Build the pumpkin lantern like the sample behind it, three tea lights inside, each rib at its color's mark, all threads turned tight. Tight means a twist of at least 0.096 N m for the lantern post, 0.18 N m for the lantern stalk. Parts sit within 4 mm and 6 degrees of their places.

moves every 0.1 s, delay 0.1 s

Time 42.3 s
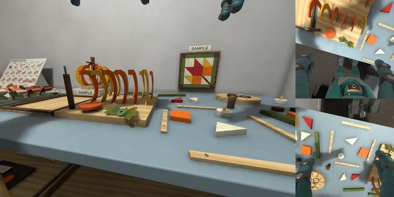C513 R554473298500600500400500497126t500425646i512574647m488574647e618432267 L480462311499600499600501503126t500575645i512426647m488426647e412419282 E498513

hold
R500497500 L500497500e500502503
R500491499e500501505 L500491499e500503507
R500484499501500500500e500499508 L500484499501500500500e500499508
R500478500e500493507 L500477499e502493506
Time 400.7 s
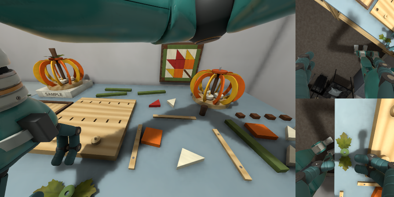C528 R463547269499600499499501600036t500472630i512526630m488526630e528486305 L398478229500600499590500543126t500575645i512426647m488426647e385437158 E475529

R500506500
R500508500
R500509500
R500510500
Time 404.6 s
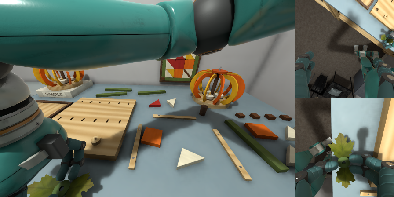C528 R463555269500600499499501600020t500479629i512516630m488516630e529491304 L398478229500600499590500543126t500575645i512426647m488426647e385437158 E475529

R515479510501499500500e513484511
R528476518e528481517
R540479525500498499500e542484520
R548483530499498499500e552486519
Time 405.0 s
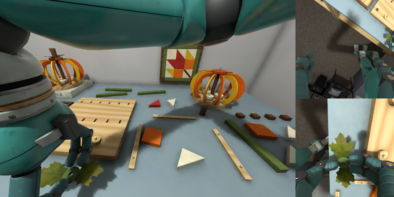C528 R472547275499600500497500600020t500479629i512516630m488516630e540484311 L398478229500600500590500543126t500575645i512426647m488426647e385437158 E475529

R551484532499498499500
R551484533500498500500
R551485532500498499500
R551486532500498499500
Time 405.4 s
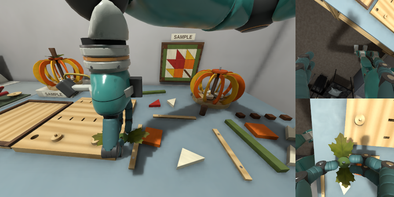C528 R494539289499600500494500600020t500479629i512516630m488516630e567477315 L398478229500600500590500543126t500575645i512426647m488426647e385437158 E475529

R551486532500498499500
R552485533500498499500
R551485533500498499500
R552486532500498499500e553474479
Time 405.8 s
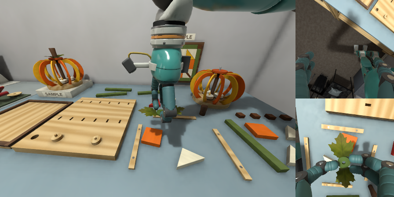C528 R516533303500600500491500600020t500479629i512516630m488516630e593468311 L398478229500600500590500543126t500575645i512426647m488426647e385437158 E475529

R552486532500498500500
R551486533500498500500
R552487533500498499500
R551486533500498499500
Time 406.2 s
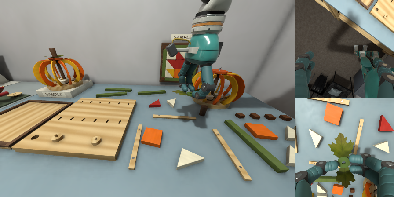C528 R539527317500600500488500599020t500479629i512516630m488516630e612458299 L398478229500600499590500543126t500575645i512426647m488426647e385437158 E475529

R551486534500498499500
R551487533500498499500
R552486533501498500500
R551486533501497500500
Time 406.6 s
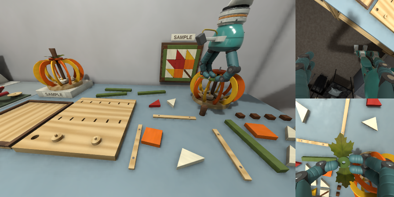C528 R561521332501600500485500599020t500479629i512516630m488516630e622451289 L398478229500600500590500543126t500575645i512426647m488426647e385437158 E475529

R551486533
R548488532500498499500
R542491531500498499500
R529497528
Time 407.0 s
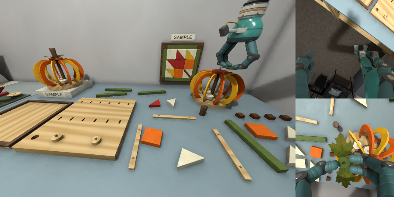C528 R582515346500600500482500598020t500479629i512516630m488516630e625449286 L398478229500600500590500543126t500575645i512426647m488426647e385437158 E475529

R515502522
R505503512501499499500
Re498498502
R500500500
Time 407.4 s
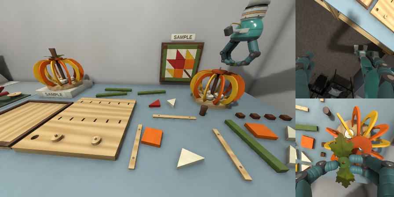C528 R589515354501600501481499598020t500479629i512516630m488516630e623451288 L398478229500600499590500543126t500575645i512426647m488426647e385437158 E475529

hold
R499500502
R493501509
R488502516
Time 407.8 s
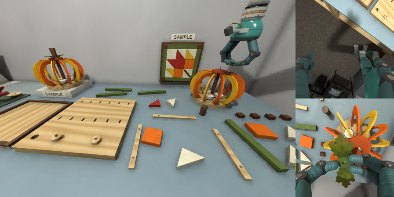C528 R588515354501600501481499598020t500479629i512516630m488516630e622451290 L398478229500600500590500543126t500575645i512426647m488426647e385437158 E475529

R485503519500500501500
R486503518
R491503511
R497505503
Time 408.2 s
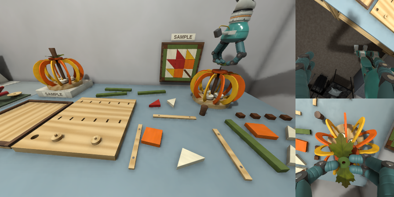C528 R582516362500600501481499598020t500479629i512516630m488516630e616455296 L398478229500600499590500543126t500575645i512426647m488426647e385437158 E475529

R501506500
R501507499
R500505500
hold
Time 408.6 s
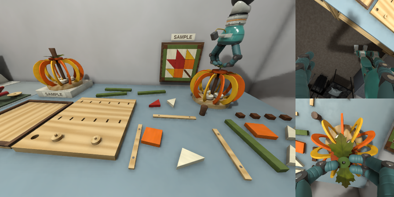C528 R582519362500600501481499598020t500479629i512516630m488516630e616456296 L398478229500600499590500543126t500575645i512426647m488426647e385437158 E475529

hold
hold
R500502500
R500505500
R500507500
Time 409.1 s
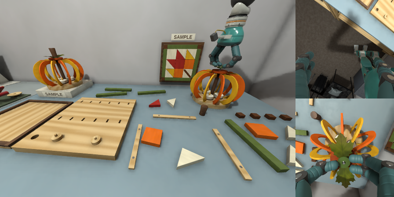C528 R582519362500600501481499598020t500479629i512516630m488516630e616456296 L398478229500600499590500543126t500575645i512426647m488426647e385437158 E475529

R500507500
hold
hold
hold
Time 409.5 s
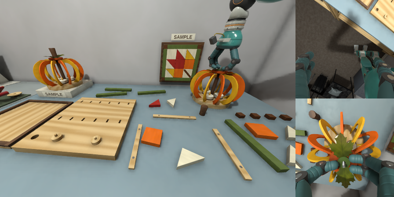C528 R582521362500600501481499598020t500479629i512516630m488516630e616457296 L398478229500600499590500543126t500575645i512426647m488426647e385437158 E475529

Rt500501500i500498499m500498499
R500499500t500500501i500499500m500499500
Rt500498500i500502500m500502500
R500499500t500497500i500503500m500503500
R500498500t500496499i500505500m500505500
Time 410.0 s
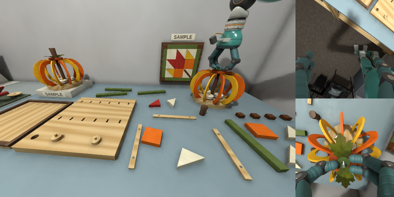C528 R582521362500600501481499598021t500478630i512516630m488517630e616457296 L398478229500600499590500543126t500575645i512426647m488426647e385437158 E475529

R500493500t500495500i500508500m500508500
R500476500i500507500
R500462500t500498500
R500471500
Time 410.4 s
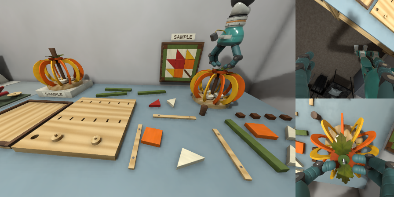C528 R582514362500600501481499598033t500473629i512524630m488524630e616454296 L398478229500600499590500543126t500575645i512426647m488426647e385437158 E475529

R500489500
hold
hold
hold
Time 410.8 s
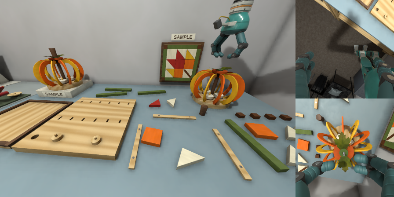C528 R582509362500600501481499598035t500473629i512525630m488525630e616453296 L398478229500600499590500543126t500575645i512426647m488426647e385437158 E475529

hold
Rt500499502i500502502m500502502
Rt500490511i500512511m500512511
Rt500473517i500530517m500530517
Rt500461514i500537514m500537514
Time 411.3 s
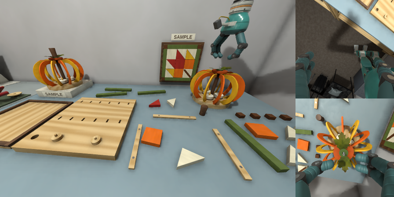C528 R582509362500600501481499598058t500463640i512538641m488538641e616453296 L398478229500600499590500543126t500575645i512426647m488426647e385437158 E475529

Rt500466506i500532506m500532506
Rt500478500m500518501
Rt500488499i500511499m500512499
Rt500494499i500506499m500506499
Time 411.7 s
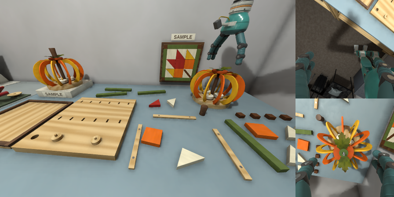C528 R582509362500600501481499598126t500427646i512570647m488571647e616453296 L398478229500600499590500543126t500575645i512426647m488426647e385437158 E475529

hold
R498496498500498500500t500509500i500491500m500491500
R494488495500495500500t500512500i500488500m500488500
R489489491500490500500t500511500i500489500m500489500
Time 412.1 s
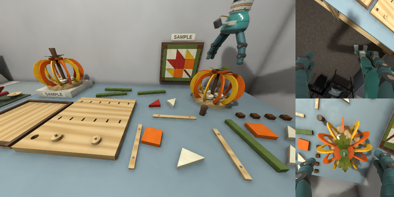C528 R581507361500600501477499597116t500432646i512565647m488566647e616453295 L398478229500600499590500543126t500575645i512426647m488426647e385437158 E475529

R484499486500485500500t500508499i500490499m500489499
R481507483500482500500t500507500i500489500m500489500
R480510483499481500500t500506500i500489500m500489500e502497497
R480511483499481500500t500506500i500488500m500488500
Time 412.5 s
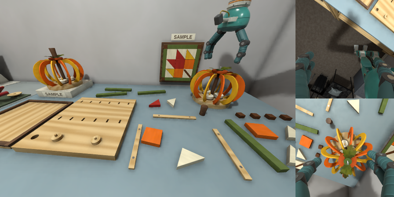C528 R573508354500600501454499589094t500442646i512553647m488553647e617452294 L398478229500600499590500543126t500575645i512426647m488426647e385437158 E475529

R482513482500481501500t500507500i500489500m500488500
R485517482500481501500t500508499i500489500m500488500
R488517483499482500500t500508499i500488500m500488500
R490520483499483500500t500509500i500488500m500488500
